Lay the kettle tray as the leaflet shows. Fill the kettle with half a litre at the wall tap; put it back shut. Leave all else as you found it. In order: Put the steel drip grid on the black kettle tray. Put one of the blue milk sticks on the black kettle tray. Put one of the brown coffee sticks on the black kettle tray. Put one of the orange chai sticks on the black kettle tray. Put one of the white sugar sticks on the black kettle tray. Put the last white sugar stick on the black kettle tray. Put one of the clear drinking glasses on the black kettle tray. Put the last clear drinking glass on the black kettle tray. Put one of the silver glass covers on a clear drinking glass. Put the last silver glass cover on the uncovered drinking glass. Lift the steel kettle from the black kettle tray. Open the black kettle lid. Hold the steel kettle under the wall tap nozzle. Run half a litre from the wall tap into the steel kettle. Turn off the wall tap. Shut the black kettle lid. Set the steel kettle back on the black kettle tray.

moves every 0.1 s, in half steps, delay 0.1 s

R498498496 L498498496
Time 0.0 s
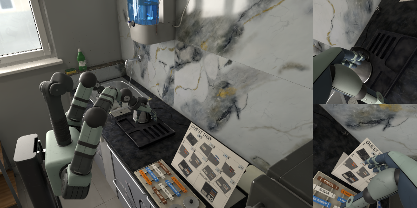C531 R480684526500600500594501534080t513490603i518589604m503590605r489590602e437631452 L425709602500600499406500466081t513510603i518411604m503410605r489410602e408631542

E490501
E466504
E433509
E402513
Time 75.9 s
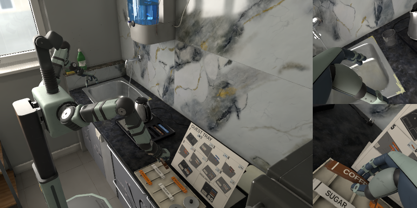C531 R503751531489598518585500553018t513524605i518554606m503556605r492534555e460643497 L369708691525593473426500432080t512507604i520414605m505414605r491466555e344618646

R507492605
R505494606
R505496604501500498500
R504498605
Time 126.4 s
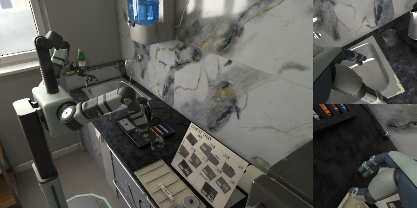C531 R496754546495600498582505557032t512517604i520562606m506561606r492534555e460640510 L369708691526593472426500432080t512507604i520414605m505414605r491466555e344618646

R526502392500502500500
R527502393501502498500
R529504392500502497500
R527506393500502497500
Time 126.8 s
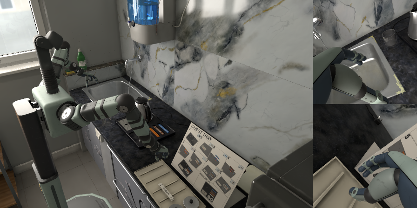C531 R504755519496600498583504555032t512517604i520562606m506561606r492534555e459642494 L369708691526593473426500432080t512507604i520414605m505414605r491466555e344618646

R527506393501502498500
R527508393502502497500
R526508395501502496500
R525510396501502496500
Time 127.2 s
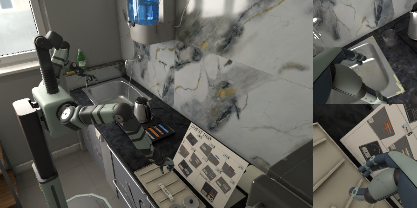C531 R509756499498600500584502555032t512517604i520562606m506561606r492534555e457648482 L369708691526593473426500432080t512507604i520414605m505414605r491466555e344618646

R523506410
R517504430501502498500
R511500456
hold
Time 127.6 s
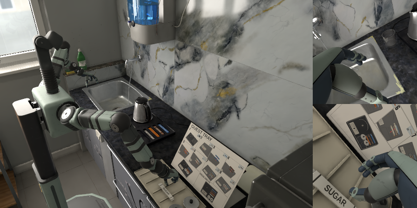C531 R514758483499600501584500554032t512517604i520562606m506561606r492534555e456654475 L369708690525593473426500432080t512507604i520414605m505414605r491466555e344618646

hold
R499498502498500499500
R497498500
hold
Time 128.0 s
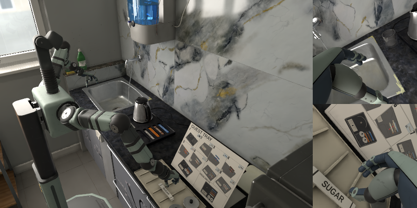C531 R514758483500600500584500554032t512517604i520562606m506561606r492534555e456654475 L369708691525593473426500432080t512507604i520414605m505414605r491466555e344618646

hold
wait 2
R498498503
hold
hold
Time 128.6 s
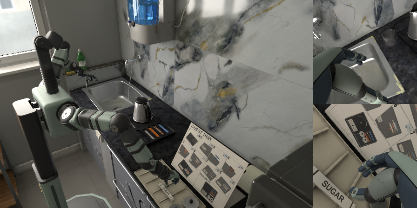C531 R514757484500600500584500554032t512517604i520562606m506561606r492534555e456653475 L369708691525593473426500432080t512507604i520414605m505414605r491466555e344618646

R497498500
hold
R496500499
R484510498500502500500
R471524496
R468538493
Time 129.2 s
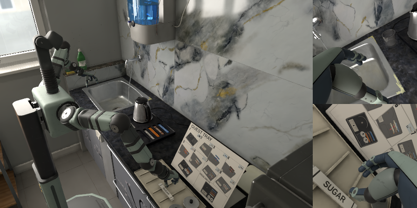C531 R511760483500600500585500553032t512517604i520562606m506561606r492534555e455654474 L369708691525593473426500432080t512507604i520414605m505414605r491466555e344618646

R468546493501502498500
R478542496
R490534497
R496518499e498518493
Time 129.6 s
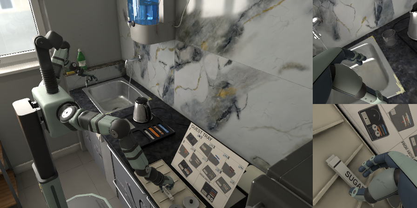C531 R507770482500600501585500552032t512517604i520562606m506561606r492534555e455662472 L369708691525593473426500432080t512507604i520414605m505414605r491466555e344618646

Re496504495
hold
hold
Rt501506500i498494500m498494500
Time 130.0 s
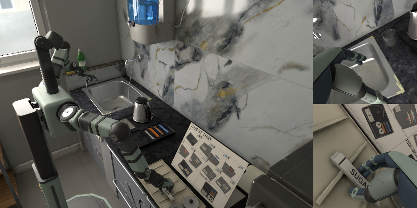C531 R507771483500600500585500552032t512517604i520562606m506561606r492534555e455662471 L369708691525593473426500432080t512507604i520414605m505414605r491466555e344618646

R498498499t501508500i498492500m498493500
hold
hold
Rt500502500
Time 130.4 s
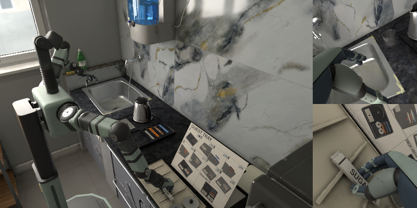C531 R507770482500600500585500552018t513523605i518554606m504555606r492534555e455662471 L369708691525593473426500432080t512507604i520414605m505414605r491466555e344618646

hold
hold
hold
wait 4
R499472502
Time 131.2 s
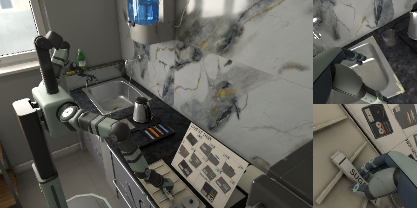C531 R507770482500600500585500552018t513524605i518554606m504555606r492534555e455662471 L369708691525593473426500432080t512507604i520414605m505414605r491466555e344618646

R498450503
R498448506
R498460513
R496476539
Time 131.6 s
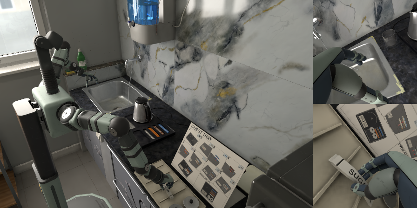C531 R507762483500600500585499552018t513524605i518554606m504555606r492534555e455653473 L369708691526593473426500432080t512507604i520414605m505414605r491466555e344618646

R493488567
R489490589500502500500
R485488604
R481488608
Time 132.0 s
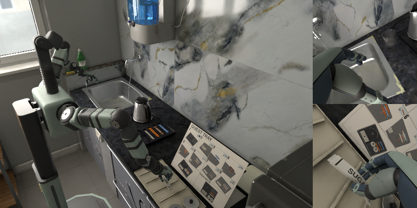C531 R505759499500600501586499551018t513524605i518554606m504555606r492534555e457648482 L369708691525593473426500432080t512507604i520414605m505414605r491466555e344618646

R480488607
R479486609e511482558
R478488606e510486560
R475488606e509486569
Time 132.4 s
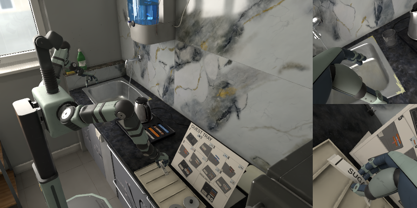C531 R501757523500600500586500551018t513524605i518554606m504555606r492534555e460644495 L369708691525593473426500432080t512507604i520414605m505414605r491466555e344618646

R474488605e506490572
R474490605e504494575
R475490604
R472490604
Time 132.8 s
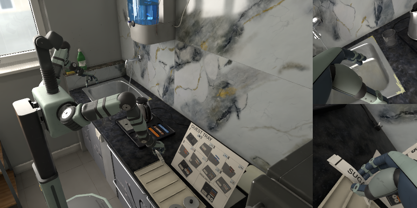C531 R495755547500600500586500551018t513524605i518554606m504555606r492534555e461642511 L369708691525593473426500432080t512507604i520414605m505414605r491466555e344618646

R471490606
R472492604
R474494605501498498500
R474496605
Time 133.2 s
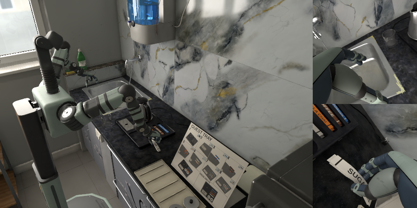C531 R489753570500600500586500551018t513524605i518554606m504555606r492534555e458642529 L369708691526593473426500432080t512507604i520414605m505414605r491466555e344618646

R472498604500498500500
R473502602500498500500
R475504604500498500500
R477510600500498500500
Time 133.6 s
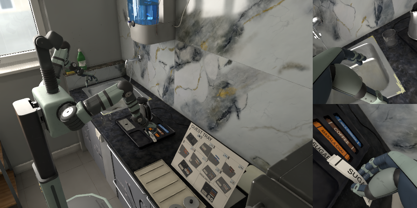C531 R483754593500600500585500553018t513524605i518554606m504555606r492534555e452647546 L369708691526593473426500432080t512507604i520414605m505414605r491466555e344618646

R481518588
R488526559501498498500
R493528530
R498518509
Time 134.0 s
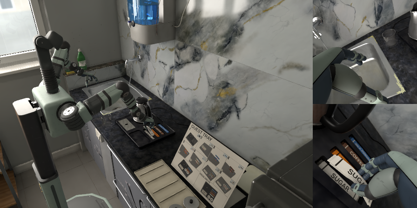C531 R480758611500600500584500554018t513524605i518554606m504555606r492534555e447655556 L369708691526593472426500432080t512507604i520414605m505414605r491466555e344618646

R500506500
hold
hold
hold
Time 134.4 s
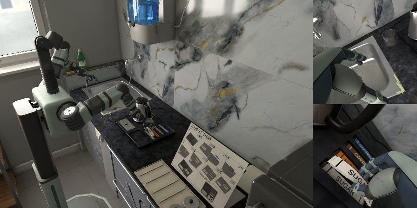C531 R480760611500600500584500554018t513524605i518554606m504555606r492534555e447656557 L369708691526593473426500432080t512507604i520414605m505414605r491466555e344618646

hold
R499498494
R500498493
hold
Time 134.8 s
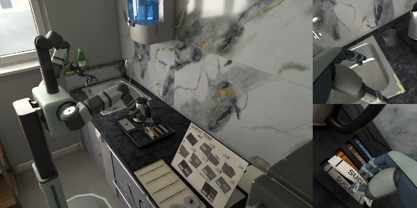C531 R479760611500600500584500554018t513524605i518554606m504555606r492534555e447656556 L369708691526593472426500432080t512507604i520414605m505414605r491466555e344618646

hold
hold
hold
hold
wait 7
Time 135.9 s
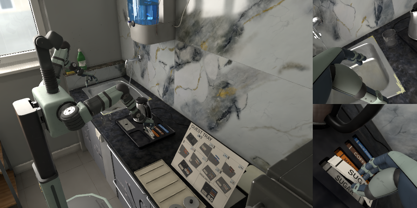C531 R480760611500600500584500554018t513524605i518554606m504555606r492534555e447656556 L369708691526593472426500432080t512507604i520414605m505414605r491466555e344618646

hold
R503514500500496500500
R507528500499492502500
R504532501
R501526498502498501500
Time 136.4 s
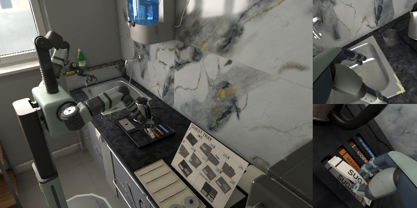C531 R481765611500600499582501557018t513524605i518554606m504555606r492534555e447660557 L369708691526593472426500432080t512507604i520414605m505414605r491466555e344618646

R496514495
R492502491
R489498492i499499500
R492498491
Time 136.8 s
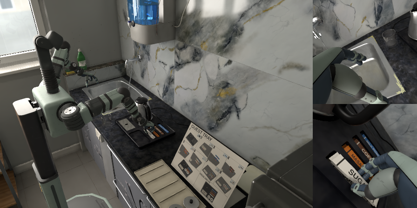C531 R479767611499600500582501557017t513524605i518554606m504555606r492534555e448661557 L369708691526593473426500432080t512507604i520414605m505414605r491466555e344618646

hold
R500500497
R503500500
R503500500
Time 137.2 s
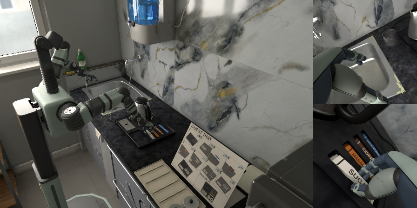C531 R479767611499600500582500557017t513524605i517553606m504555606r492534555e448661557 L369708691526593472426500432080t512507604i520414605m505414605r491466555e344618646

Rt500501500i501500500
R501500498i501501499m500500499
Rt500502500i502501499
Rt500504499i501501499
